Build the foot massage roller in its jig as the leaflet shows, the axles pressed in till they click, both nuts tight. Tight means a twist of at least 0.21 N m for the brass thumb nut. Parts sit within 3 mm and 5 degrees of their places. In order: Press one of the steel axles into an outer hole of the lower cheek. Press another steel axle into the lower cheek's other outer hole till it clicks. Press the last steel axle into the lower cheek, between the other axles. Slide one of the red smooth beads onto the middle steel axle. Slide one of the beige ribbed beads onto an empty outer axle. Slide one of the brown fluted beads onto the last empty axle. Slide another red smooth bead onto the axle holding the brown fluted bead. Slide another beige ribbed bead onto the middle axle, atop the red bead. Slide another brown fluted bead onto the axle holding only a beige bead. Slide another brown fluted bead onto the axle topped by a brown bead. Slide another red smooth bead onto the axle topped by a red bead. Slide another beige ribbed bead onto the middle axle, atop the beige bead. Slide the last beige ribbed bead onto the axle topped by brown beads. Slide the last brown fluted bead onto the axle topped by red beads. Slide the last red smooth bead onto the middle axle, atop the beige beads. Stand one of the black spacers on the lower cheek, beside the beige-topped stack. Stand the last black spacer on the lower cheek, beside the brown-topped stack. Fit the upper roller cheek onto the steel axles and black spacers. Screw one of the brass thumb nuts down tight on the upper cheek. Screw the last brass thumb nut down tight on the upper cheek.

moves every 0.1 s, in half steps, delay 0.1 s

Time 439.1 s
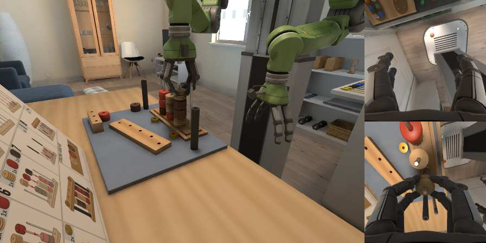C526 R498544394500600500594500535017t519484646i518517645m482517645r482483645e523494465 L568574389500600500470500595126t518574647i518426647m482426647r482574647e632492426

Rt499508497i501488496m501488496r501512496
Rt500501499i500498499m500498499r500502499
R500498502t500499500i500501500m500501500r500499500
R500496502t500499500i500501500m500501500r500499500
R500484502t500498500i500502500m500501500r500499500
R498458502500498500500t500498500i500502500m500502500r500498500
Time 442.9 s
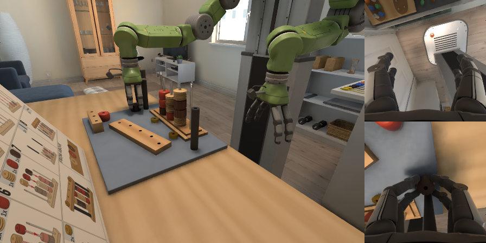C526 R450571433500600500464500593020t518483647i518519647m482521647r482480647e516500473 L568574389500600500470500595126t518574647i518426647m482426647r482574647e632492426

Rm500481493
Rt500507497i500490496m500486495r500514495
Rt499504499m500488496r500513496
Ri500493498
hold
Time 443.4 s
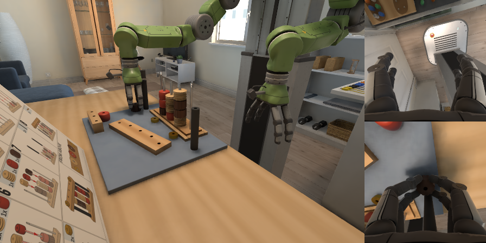C526 R451571433500600500464500593012t519487645i518515645m482520646r482481647e516500473 L568574389500600500470500595126t518574647i518426647m482426647r482574647e632492426

Ri500494498m500489497r500512496
R502496502t500502498i500495498m500490497r500511496
R502470500t500502499m500491498r500510497
R500438500i500496499m500491497
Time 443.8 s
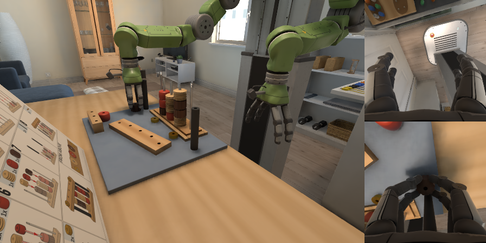C526 R451571433500600500464500593012t519487645i518515645m482520647r482481647e516500473 L568574389500600500470500595126t518574647i518426647m482426647r482574647e632492426

R502412500t499504499i500493498m500489496r500513496
R504398500500502500500t499505498i500491497m500486495r500515495
R502394498t499506497i500490496m500485495r500516494
R502394498502502498500i500490496
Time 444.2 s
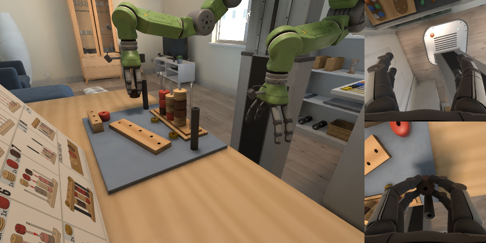C526 R451553433499600499464500593013t519487645i518515645m482520646r482481647e517495474 L568574389500600500470500595126t518574647i518426647m482426647r482574647e632492426

R508400496502508498500
R516412490500516498500t499506498i500489496m500484495r500517494
R534444480500536498500t499507497i500488495m500483494r500518493
R552476473502554498500t499508497
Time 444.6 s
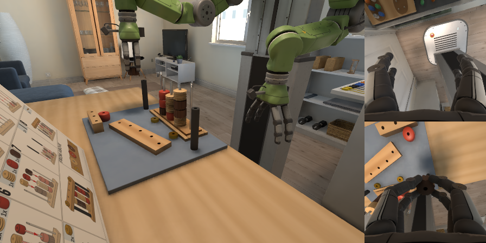C526 R453532432499600499470501596012t519487645i518515645m482520646r482481647e517486473 L568574389500600500470500595126t518574647i518426647m482426647r482574647e632492426

R562496469502560498500
R562502469500562498500t499507497
R562504469500564498500
R562504469500564498500e518510508
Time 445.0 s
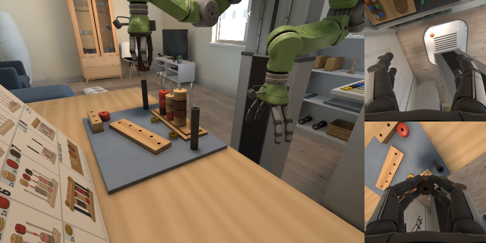C526 R465529426499600500514500599011t519487645i518515645m482520647r482481647e521488474 L568574389500600500470500595126t518574647i518426647m482426647r482574647e632492426

R560504469500562498500e518502510
R556502471498558500500e514500508
R546502477498548500500e510500506
R534502484500534498500e506498504
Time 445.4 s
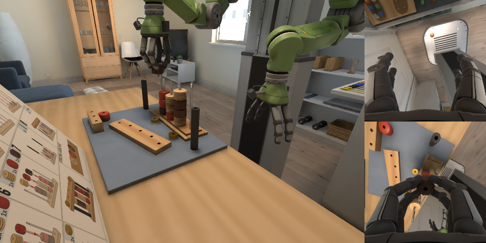C526 R480530418499600500561501579011t519487645i518515645m482520647r482481647e526490477 L568574389500600500470500595126t518574647i518426647m482426647r482574647e632492426

R516500490500518498500e502498500
Rt499505498i500491497m500486495r500515495e500500500
Rt499503499i500493498m500489496r500513496
hold
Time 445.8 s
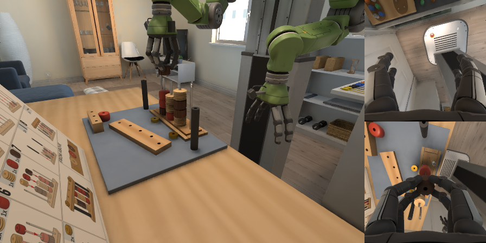C526 R483530417500600500570500571012t519487645i518515645m482520647r482481647e526490477 L568574389500600500470500595126t518574647i518426647m482426647r482574647e632492426

R500500502
hold
hold
hold
R498508500
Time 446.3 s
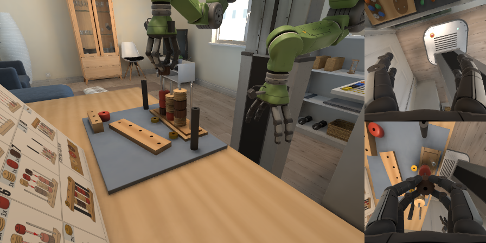C526 R483530417500600500570500572013t519486645i518515645m482520646r482480647e526490477 L568574389500600500470500595126t518574647i518426647m482426647r482574647e632492426

R498516502
R498518502
R500522500
R500534500
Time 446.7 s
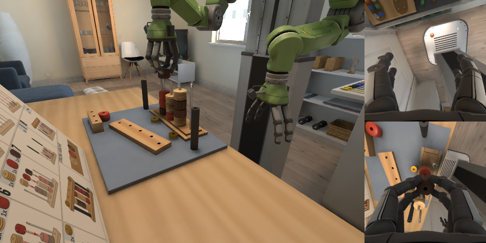C526 R483533417500600500570500571013t519486645i518515645m482520646r482480647e526491477 L568574389500600500470500595126t518574647i518426647m482426647r482574647e632492426

R500546500
R500546500
R500536502t499505498i500491497m500487496r500515495
R502520502t499506497i500490496m500485495r500516494
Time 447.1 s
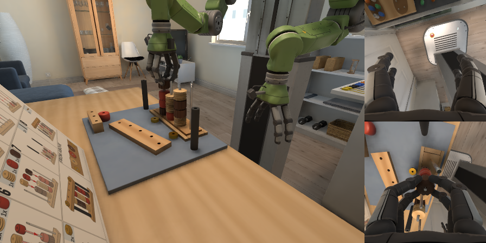C526 R483543417500600500570500572013t519486645i518515645m482520646r482480647e526496478 L568574389500600500470500595126t518574647i518426647m482426647r482574647e632492426

Rt499504499i500494498m500489497r500512496
hold
R500500500i500493497m500489496r500513495
hold
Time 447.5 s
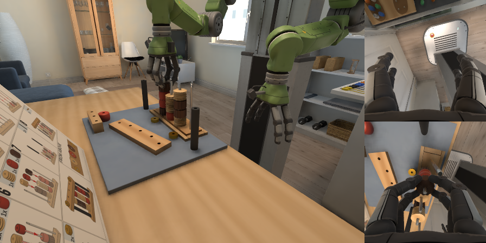C526 R483544417500600500570500572013t519486646i518515645m482520647r482480647e527497478 L568574389500600500470500595126t518574647i518426647m482426647r482574647e632492426

Rt499499499i500498499m500494498r500507497
R500498500t499490500i500508500m500503499r500497499
Rt500485501i500514501m500509500r500491500
R500492500t500486501i500515501m500510500r500490500
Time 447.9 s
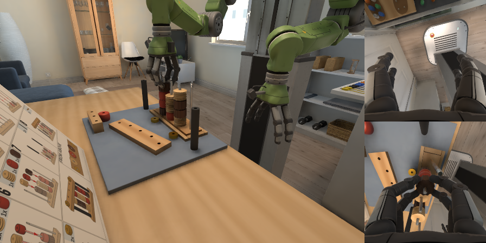C526 R483544417500600500570500572023t518480646i518519645m482522646r482478646e527497478 L568574389500600500470500595126t518574647i518426647m482426647r482574647e632492426

R500466500i500510501
R496440500500498500500t500497500i500504500
R490430500500494500500i500501500m500501500r500499500
R482436500500486500500
